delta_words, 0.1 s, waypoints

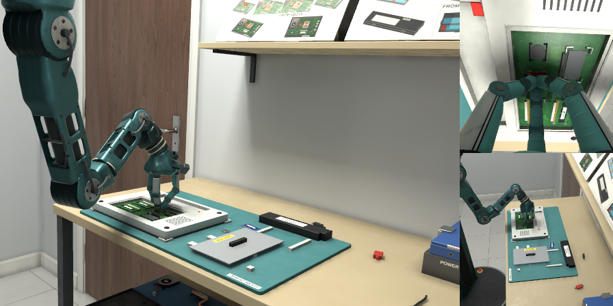R -175 373 1222, 0 100 0, -94 0 -35, 0, tips 0 -7 152, 6 4 152, -6 4 152. Base. Camera 416, 1 17 98, 100 -5 0

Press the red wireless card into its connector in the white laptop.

R left 1 down 3 near 1 tipleft 1t500509495i488494493m511493493 B500500500
